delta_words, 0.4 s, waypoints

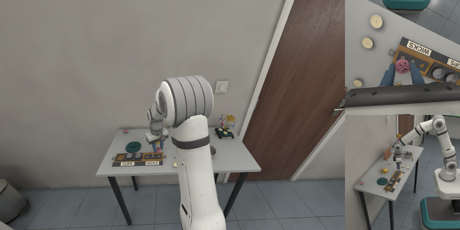R -82 552 538, 0 100 0, -86 0 -50, 33. Camera 625, 0 52 85, 100 0 0

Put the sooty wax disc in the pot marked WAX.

R right 166 up 8 away 10 cw 15 close 2
